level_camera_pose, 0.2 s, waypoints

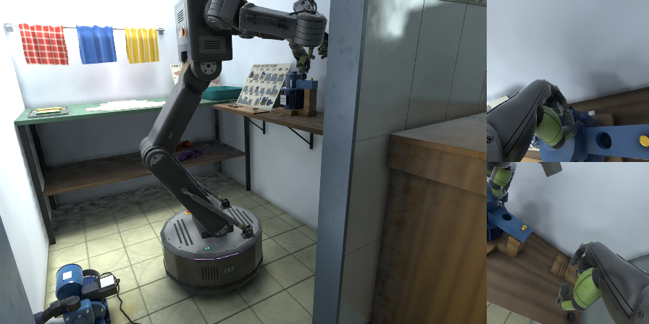R 321 -7 1331, 0 100 0, 87 0 50, 23, tips 17 21 106, 17 73 107, 6 44 74, -10 40 66, -21 39 60. L 320 61 1621, -1 100 1, -61 0 -79, 2, tips 18 -34 106, 19 -58 107, 6 -44 68, -10 -40 61, -21 -40 55. Base. Camera 1027, -1 32 95, 100 3 0
R580498583500600500587500550023t500500500i500500500m500500500r500500500l500500500 L580515655499600501439500421002t500500500i500500500m500500500r500500500l500500500 B500500500

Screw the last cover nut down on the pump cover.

R581498583500600500586500551024i500501500 L580515656500600501407500462000t500494497i501507497m500500499r500499497l500499498
